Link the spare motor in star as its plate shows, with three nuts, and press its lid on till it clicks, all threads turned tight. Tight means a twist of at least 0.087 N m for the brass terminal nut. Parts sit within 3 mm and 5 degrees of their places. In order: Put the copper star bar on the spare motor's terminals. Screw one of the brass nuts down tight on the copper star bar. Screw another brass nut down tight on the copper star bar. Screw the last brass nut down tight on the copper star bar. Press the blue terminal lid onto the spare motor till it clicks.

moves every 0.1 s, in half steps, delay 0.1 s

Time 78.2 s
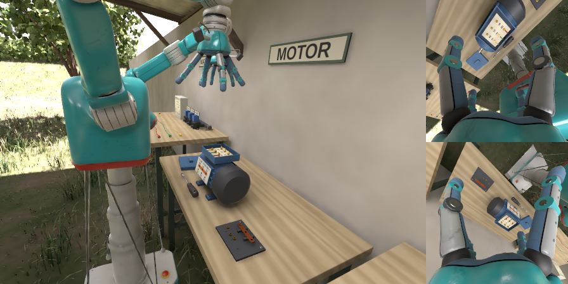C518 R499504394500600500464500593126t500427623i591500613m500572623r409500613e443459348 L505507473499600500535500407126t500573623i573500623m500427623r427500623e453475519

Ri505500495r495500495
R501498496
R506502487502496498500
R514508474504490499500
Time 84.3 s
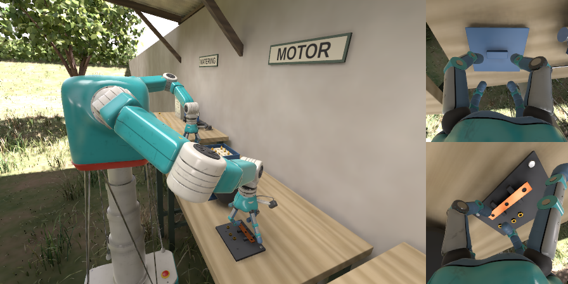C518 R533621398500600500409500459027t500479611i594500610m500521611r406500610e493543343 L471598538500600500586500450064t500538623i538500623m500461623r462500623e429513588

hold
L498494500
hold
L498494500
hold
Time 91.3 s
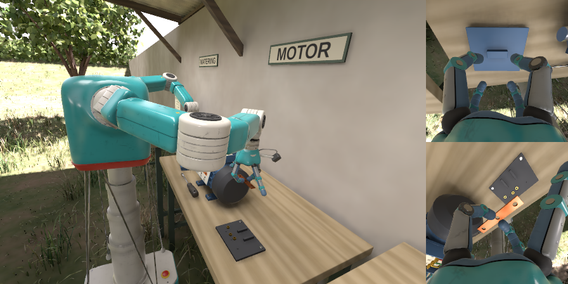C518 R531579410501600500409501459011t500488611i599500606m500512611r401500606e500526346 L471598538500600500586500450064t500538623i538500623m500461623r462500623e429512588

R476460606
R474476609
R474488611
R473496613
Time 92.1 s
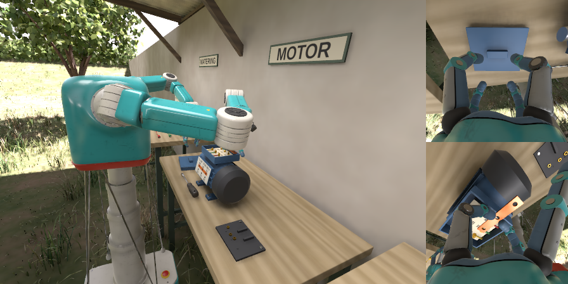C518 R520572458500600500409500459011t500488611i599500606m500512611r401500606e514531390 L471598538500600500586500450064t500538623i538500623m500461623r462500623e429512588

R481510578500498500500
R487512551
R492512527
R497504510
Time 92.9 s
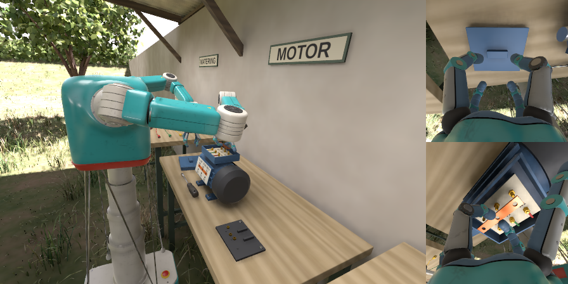C518 R516576474500600500409500458011t500488611i599500606m500512611r401500606e513532403 L471598538500600500586500450064t500538623i538500623m500461623r462500623e429512588

R505502497502502500500
R507504497500504500500
R506504499
R502506500
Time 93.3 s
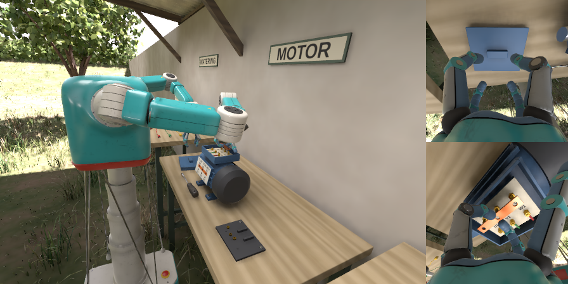C518 R518577474500600500408500460011t500488611i599500606m500512611r401500606e513532402 L471598538500600500586500450064t500538623i538500623m500461623r462500623e429512588

R498508500
R496508499
R496508499
R498506500502500498500
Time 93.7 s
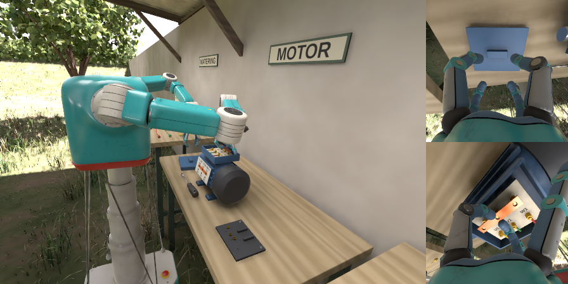C518 R518580474500600500408500460011t500488611i599500606m500512611r401500606e513534402 L471598538500600500586500450064t500538623i538500623m500461623r462500623e429512588

R498504498503500496500
R498504498503500494500
R498504500503500492500
R498504500503500492500
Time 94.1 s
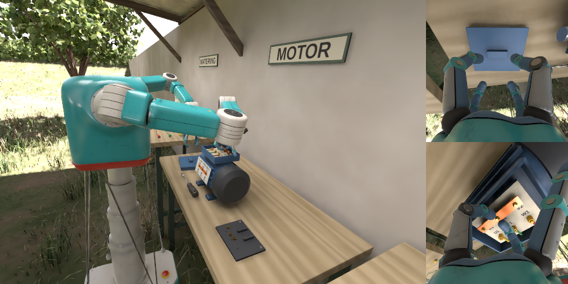C518 R518581474505600502409505460011t500488611i599500606m500512611r401500606e513535401 L471598538500600500586500450064t500538623i538500623m500461623r462500623e429512588

R498504498503502494500
hold
R498496500500500500500
hold
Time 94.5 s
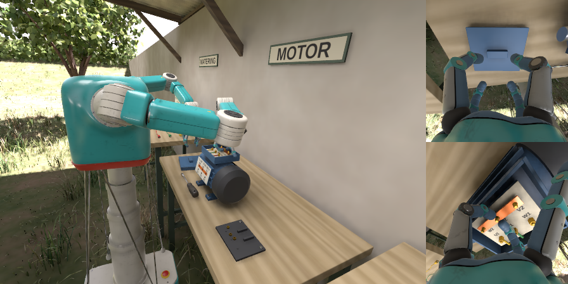C518 R518582474506600503408507460011t500488611i599500606m500512611r401500606e513535400 L471598538500600500586500450064t500538623i538500623m500461623r462500623e429512588

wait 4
Ri502500498r498500498
Rt500502499i501500499m500496498r499500499
Rt500499500i500500501m500501500r500500501
Rt500498500m500502500
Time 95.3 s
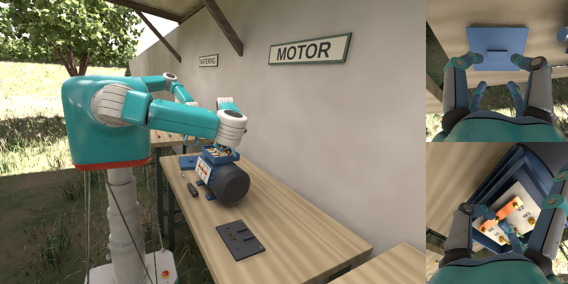C518 R518582474506600503409507460011t500488611i600500605m500512611r400500605e513535400 L471598538500600500586500450064t500538623i538500623m500461623r462500623e429512588

Rt500497500m500504500
Rt500497500
Ri501500499r499500499
Rt500498500m500501500
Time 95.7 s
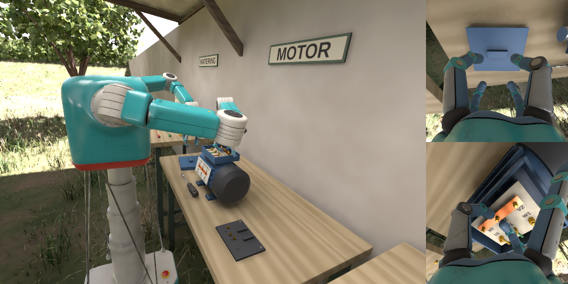C518 R518582474506600503409507460017t500485611i598500607m500516611r403500607e513535400 L471598538500600500586500450064t500538623i538500623m500461623r462500623e429512588

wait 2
R498496498
R498488498
R498478500
R500470488498492500500i499500501r501500501
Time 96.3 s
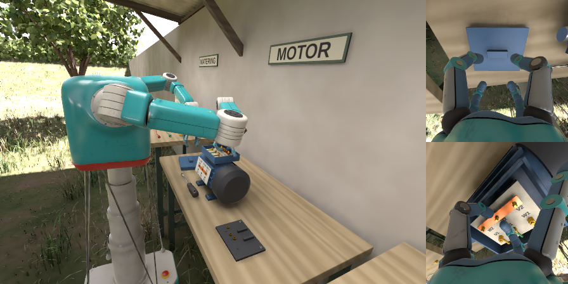C518 R518580474506600503409507460019t500484611i598500607m500516611r402500607e513534400 L471598538500600500586500450064t500538623i538500623m500461623r462500623e429512588

R500466470498478500500
R503466438498462502500
R508472404496444501500i499500501r501500501
R509480386496432499500
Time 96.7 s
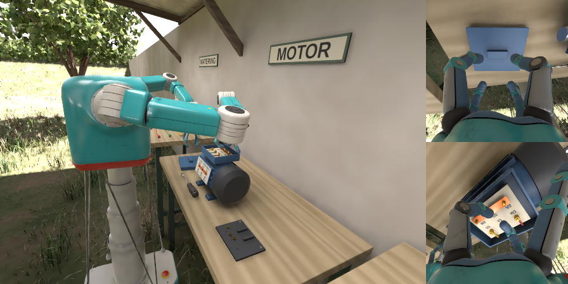C518 R519574464505600503419506441019t500483611i597500608m500516611r403500608e514530388 L471598538500600500586500450064t500538623i538500623m500461623r462500623e429512588

R507488382496426499500
R507492382494422499500
R509494380494418499500
R509498380496414499500
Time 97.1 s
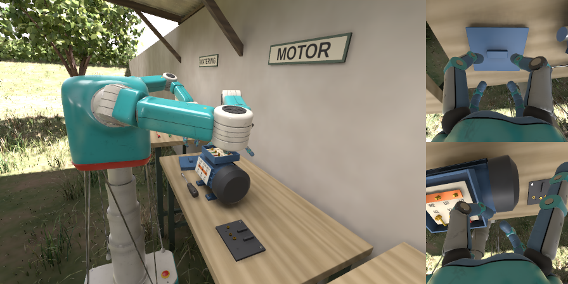C518 R521572438504600502464503407019t500483611i597500608m500516611r403500608e509526363 L471598538500600500586500450064t500538623i538500623m500461623r462500623e429512588

R507500382496410499500
R509504382496408499500
R509510384496408499500
R509520386496408499500
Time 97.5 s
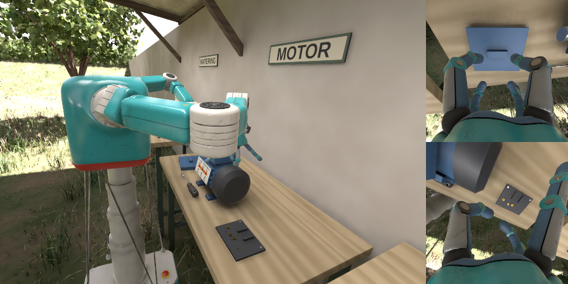C518 R523573412504600502529501404019t500483611i597500608m500516611r403500608e495520340 L471598538500600500586500450064t500538623i538500623m500461623r462500623e429512588

R508532388496408499500
R508554406496410499500
R506580434496410499500
R501602466498412500500
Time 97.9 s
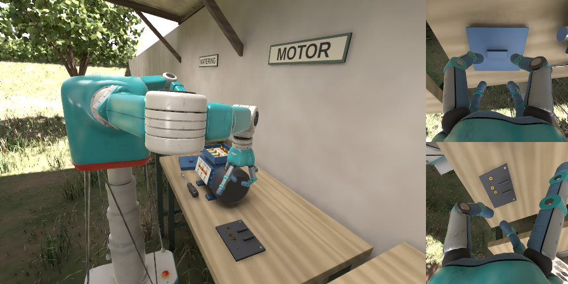C518 R525583390503600501583498444019t500483611i597500608m500516611r403500608e484517330 L471598538500600500586500450064t500538623i538500623m500461623r462500623e429512588

R497612492498416500500
R489610519498420500500
R482604538498422500500e530568531
R477590549498428500500
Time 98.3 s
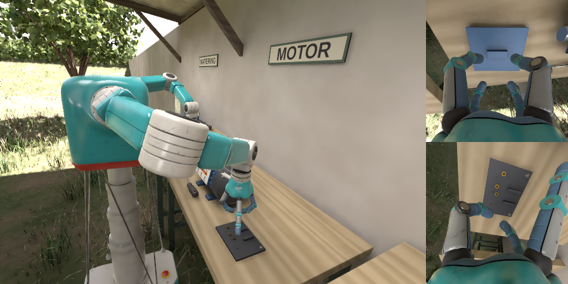C518 R524608390502600501600498504019t500483611i597500608m500516611r403500608e487530333 L471598538500600500586500450064t500538623i538500623m500461623r462500623e429512588

R474568553498434500500
R480548540500452500500
R491532519500478500500
R495518505
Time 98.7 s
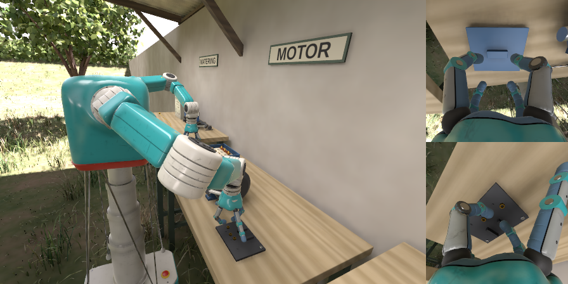C518 R519622399501600500590499545019t500483611i597500608m500516611r403500608e491540339 L471598538500600500586500450064t500538623i538500623m500461623r462500623e429512588

hold
hold
R500498500500496500500
R503506505500472500500
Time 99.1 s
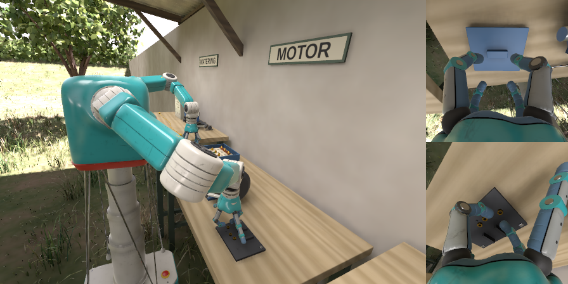C518 R519624399501600500589499545019t500483611i597500608m500516611r403500608e491541339 L471598538500600500586500450064t500538623i538500623m500461623r462500623e429512588

R505514509500452500500
R503516507500464500500
R502516502500486500500
R498514500
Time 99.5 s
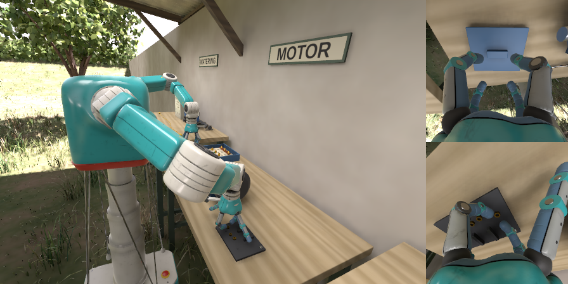C518 R520627401500600500575500566019t500483611i597500608m500516611r403500608e493543342 L471598538500600500586500450064t500538623i538500623m500461623r462500623e429512588

R498510500
hold
hold
Rt500504500m500496500
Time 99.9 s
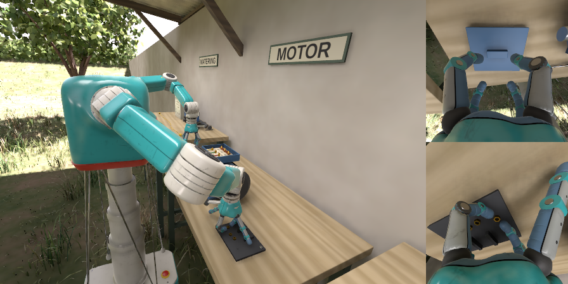C518 R520629401500600500575500566018t500484611i597500608m500516611r403500608e493544342 L471598538500600500586500450064t500538623i538500623m500461623r462500623e429512588

hold
Rt500504500m500495500
Rt500504500m500495500
Rt500504500m500495500
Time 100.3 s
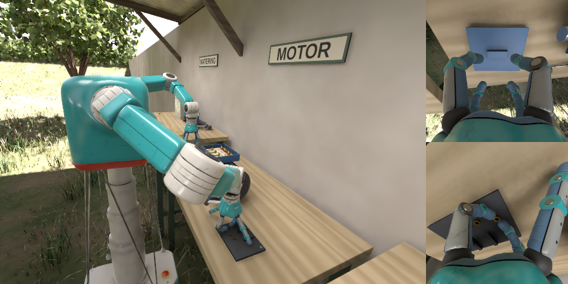C518 R520629401500600500575500566009t500488611i597500608m500511611r403500608e493544342 L471598538500600500586500450064t500538623i538500623m500461623r462500623e429512588

Rt500504500m500495500
Rt500502498i499500501m500496497r501500501
Rt500506494i497500503m500489491r503500503
Rt500510490i494500505m500483484r506500505
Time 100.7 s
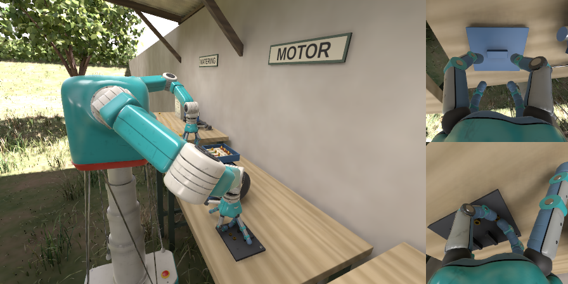C518 R520629401500600500575500566005t500490610i596500609m500509611r404500609e493544342 L471598538500600500586500450064t500538623i538500623m500461623r462500623e429512588

Rt500511490i493500506m500482484r507500506
Rt500512490i494500505r506500505
Rt500512491i495500504
Ri495500504r507500505
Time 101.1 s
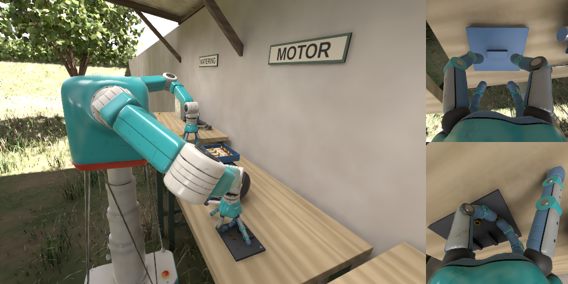C518 R520629401501600500575500566005t500490610i589500615m500509610r408500612e493544342 L471598538500600500586500450064t500538623i538500623m500461623r462500623e429512588

Rr507500505
hold
Ri504500496m500481484r495500495
Ri504500496r492500492
Rr491500491
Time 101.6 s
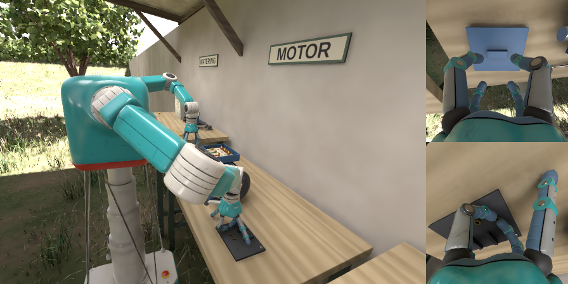C518 R520629401501600500575500566005t500490610i588500615m500509611r406500610e493544342 L471598538500600500586500450064t500538623i538500623m500461623r462500623e429512588

Ri509500493r497500497
Ri509500492r502500503
Rr503500503
Ri504500496
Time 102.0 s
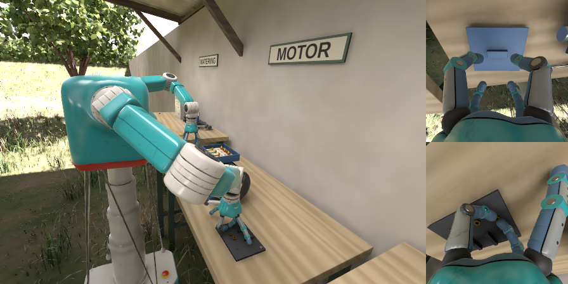C518 R520629401500600500575500566005t500490610i595500609m500509611r403500608e493544342 L471598538500600500586500450064t500538623i538500623m500461623r462500623e429512588

hold
hold
hold
R500494498r498500499
R500484498
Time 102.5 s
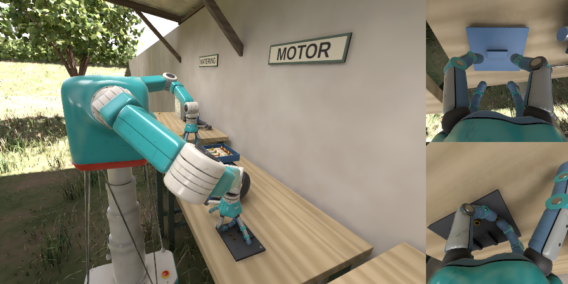C518 R520629401500600500575500566005t500490610i597500607m500509611r405500609e493543342 L471598538500600500586500450064t500538623i538500623m500461623r462500623e429512588

R500462500
R498440502500498500500r498500499
R497410504500492500500
R499386508500486500500
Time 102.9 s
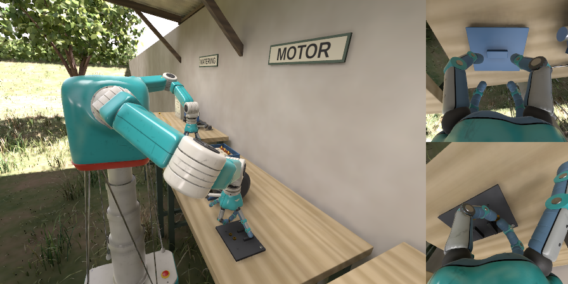C518 R520616401500600500573500568005t500490610i597500607m500509611r403500608e493536340 L471598538500600500586500450064t500538623i538500623m500461623r462500623e429512588

R498376516500482500500
R498378526500480500500
R498384540500478500500
R498392554500478500500
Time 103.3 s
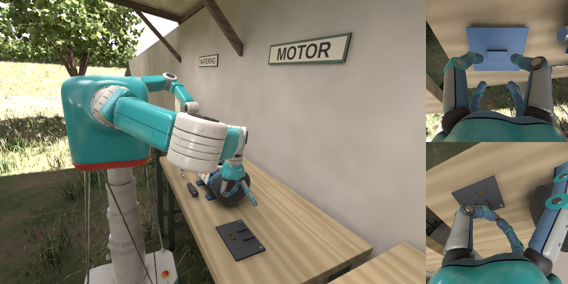C518 R520587409501600500561499579005t500490610i597500607m500509611r404500609e495525340 L471598538500600500586500450064t500538623i538500623m500461623r462500623e429512588

R497406576500476500500
R497424592500476500500
R497446607500476500500
R495466617500476500500
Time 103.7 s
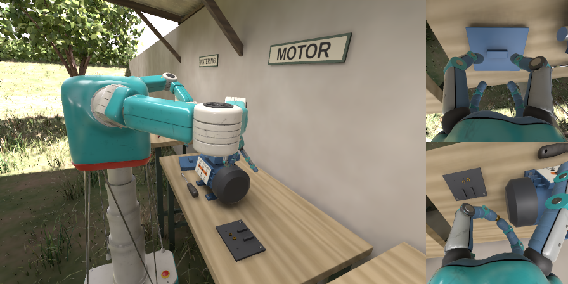C518 R520574427500600501547499588005t500490610i597500607m500509611r404500609e506523355 L471598538500600500586500450064t500538623i538500623m500461623r462500623e429512588

R495484620500478500500
R494496622500480500500
R494502624500480500500
R495506620500480500500
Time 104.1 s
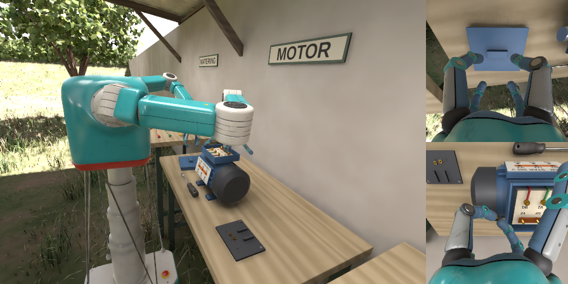C518 R519572454500600500532500595005t500490610i597500607m500509611r404500609e514526382 L471598538500600500586500450064t500538623i538500623m500461623r462500623e429512588

R495510604500486498500
R496514582502492498500
R496518552502496498500
R496516528
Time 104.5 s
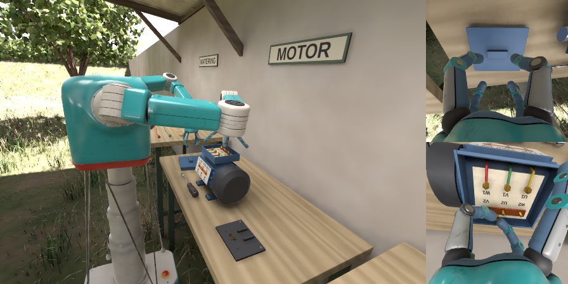C518 R518576472500600500525500597005t500490610i597500607m500509611r404500609e514528400 L471598538500600500586500450064t500538623i538500623m500461623r462500623e429512588

R497508510
hold
hold
hold
R500502498500492500500
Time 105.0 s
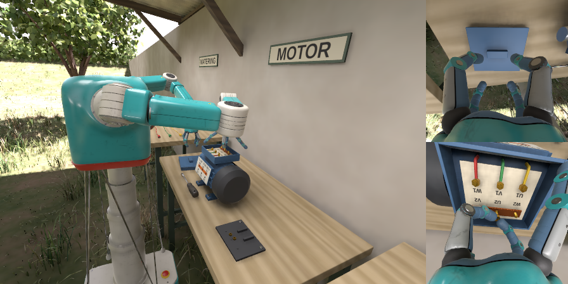C518 R518577474501600500525500597005t500490610i597500607m500509611r404500609e514528402 L471598538500600500586500450064t500538623i538500623m500461623r462500623e429512588

R500504498500488500500
R500504498500492500500
R498504500
R498502500
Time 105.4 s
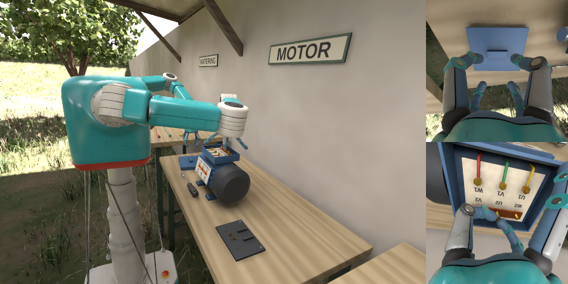C518 R519579474500600500519500598005t500490610i597500607m500509611r404500609e514529401 L471598538500600500586500450064t500538623i538500623m500461623r462500623e429512588

R498502500
hold
R498500498
R498500498
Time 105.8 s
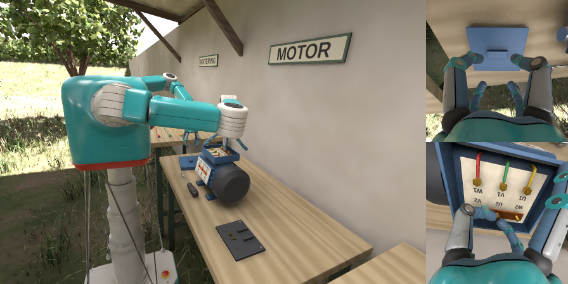C518 R518580474500600500519500598005t500490610i597500607m500509611r404500609e514529401 L471598538500600500586500450064t500538623i538500623m500461623r462500623e429512588

hold
hold
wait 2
R498500500
R498502500
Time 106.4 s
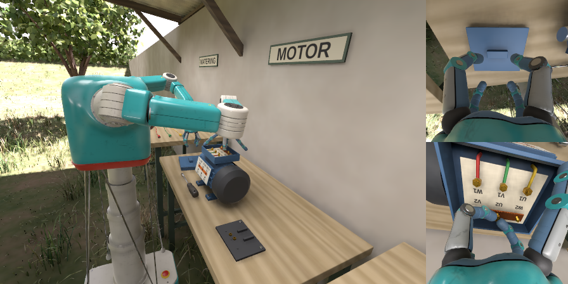C518 R518580474500600500519500598005t500490610i597500607m500509611r404500609e514530401 L471598538500600500586500450064t500538623i538500623m500461623r462500623e429512588

R498502500
hold
R498502500
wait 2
R498500500500544502500
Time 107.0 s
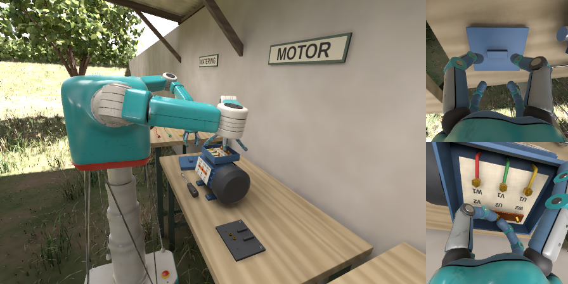C518 R518580474501600500519500598005t500491610i597500607m500509611r404500609e514530401 L471598538500600500586500450064t500538623i538500623m500461623r462500623e429512588

R498500500500590502500
R498500500500608500500
R498500500500610500500
R498500500500610500500
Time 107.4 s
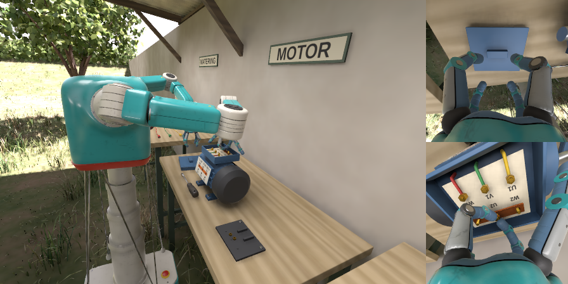C518 R518580474500600500580500560005t500491610i597500607m500509611r404500609e514531402 L471598538500600500586500450064t500538623i538500623m500461623r462500623e429512588

R498500500500610500500
R498500500500610500500
R498500500500610502500
R498500500500608502500
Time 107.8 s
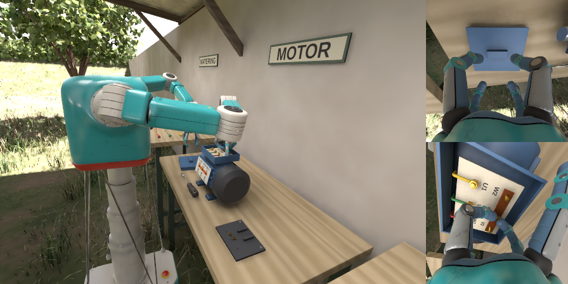C518 R518580474500600499598500482005t500491610i597500607m500509611r404500609e513532402 L471598538500600500586500450064t500538623i538500623m500461623r462500623e429512588

R498500500500610500500
R498500500500610500500
R498500500500610500500
R498500500500610500500e496520499
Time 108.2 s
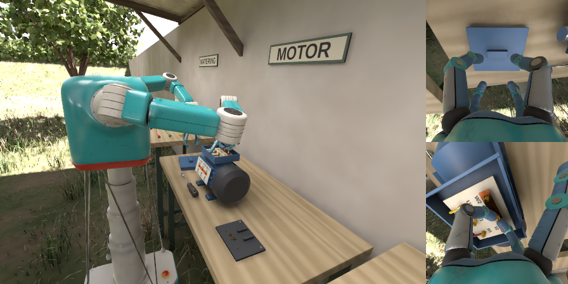C518 R518580474500600499545500411005t500491610i597500607m500509611r404500609e513534402 L471598538500600500586500450064t500538623i538500623m500461623r462500623e429512588

R498500500500610500500
R500500500500610500500
R500500500500610500500
R500500500500610500500e500502502
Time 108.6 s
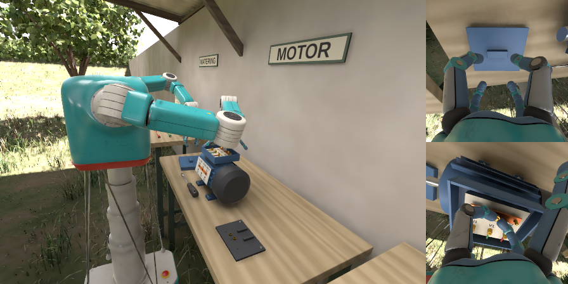C518 R518580474500600500476500403005t500491610i597500607m500509611r404500609e512537402 L471598538500600500586500450064t500538623i538500623m500461623r462500623e429512588

R500500500500610500500e502492500
R500500500500610500500
R500500500500610500500
R500500500500610500500
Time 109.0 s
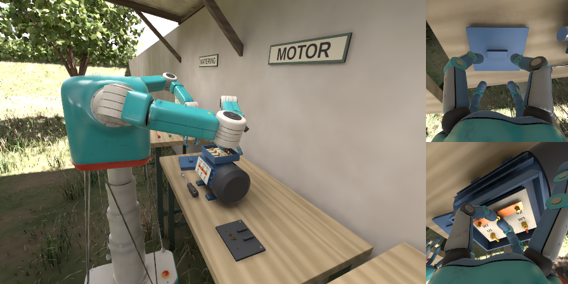C518 R518581474500600500413500451005t500491610i597500607m500509611r404500609e512537402 L471598538500600500586500450064t500538623i538500623m500461623r462500623e429512588

R500500500500610500500e500502500
R500500500500610500500e502492498
R500500498500608500500
R500500498500600500500
